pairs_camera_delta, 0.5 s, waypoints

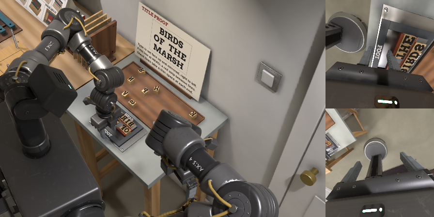R 39 186 1235, -1 61 79, 51 68 -52, 110. L -210 89 1799, -2 61 79, 72 -54 44, 42. Camera 2347, 1 -61 -79

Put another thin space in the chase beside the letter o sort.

R: position x=+0 y=+0 z=+0 rotation rx=+0.0 ry=+0.1 rz=+0.1 | L: position x=+6 y=-19 z=-25 rotation rx=+0.0 ry=+0.7 rz=+0.8
